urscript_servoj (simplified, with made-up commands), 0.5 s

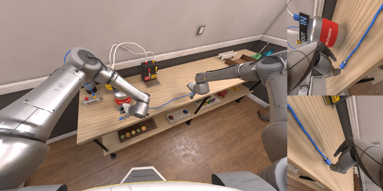R joints 82 60 -119 77 -155 29 -114, 734 -484 49, 23 -52 -82, 94 33 6, 16, tips 15 28 134, 16 74 135, 7 47 80, -11 43 71. L joints 93 18 -117 95 -115 92 -68, 512 131 49, -14 55 -82, -94 -32 -5, 17, tips 15 -27 134, 16 -74 135, 7 -47 80, -11 -43 71. Torso joints 786. Base. Camera 136 -7 664, 68 -4 -73, -5 -100 0
right: servoj([1.4301, 1.0499, -2.0753, 1.3429, -2.7067, 0.5096, -1.9946])
right: rq_move(215)
right: set_thumb([0.015, 0.028, 0.134])
right: set_index([0.016, 0.074, 0.135])
right: set_middle([0.007, 0.047, 0.080])
right: set_ring([-0.011, 0.043, 0.071])
left: servoj([1.6197, 0.3121, -2.0506, 1.6625, -2.0066, 1.6117, -1.1842])
left: rq_move(214)
left: set_thumb([0.015, -0.027, 0.134])
left: set_index([0.016, -0.074, 0.135])
left: set_middle([0.007, -0.047, 0.080])
left: set_ring([-0.011, -0.043, 0.071])
set_torso([0.786])
set_base([0.000, 0.000, 0.0000])

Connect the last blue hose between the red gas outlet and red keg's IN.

right: servoj([1.3489, 1.0041, -2.0410, 1.2434, -2.7584, 0.4708, -1.9652])
right: rq_move(217)
right: set_middle([0.007, 0.047, 0.079])
left: servoj([1.5635, 0.2908, -2.0826, 1.6145, -2.0477, 1.5844, -1.1733])
left: rq_move(216)
left: set_index([0.016, -0.073, 0.135])
set_base([0.000, 0.000, -0.0002])
